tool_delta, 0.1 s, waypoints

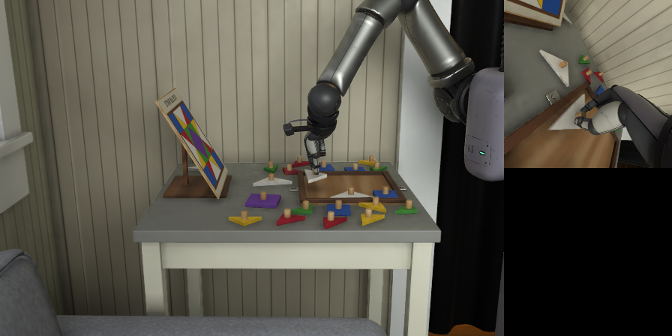R 142 352 1266, 10 99 1, -13 0 99, 3, tips 13 28 104, 14 49 105, 5 38 53, -9 37 47. Base. Camera 406, -1 27 96, 100 2 0

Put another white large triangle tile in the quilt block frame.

R501500508500500499498t500510497i500492497r500500500 B500500500
